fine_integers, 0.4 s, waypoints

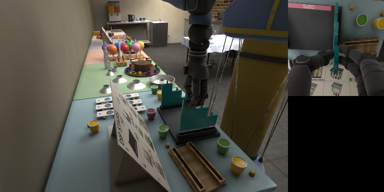R 629 -16 203, 1 3 -100, 46 89 3, 5, tips 0 -14 176, 15 13 178, -15 13 178. Base. Camera 1147 303 543, -56 -68 -47, -76 65 -3
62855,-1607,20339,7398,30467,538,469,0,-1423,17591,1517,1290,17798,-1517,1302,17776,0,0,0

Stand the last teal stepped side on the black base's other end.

62813,-1535,20118,7380,30480,554,0,0,-110,16988,1517,285,17373,-1517,260,17347,-35,-46,4
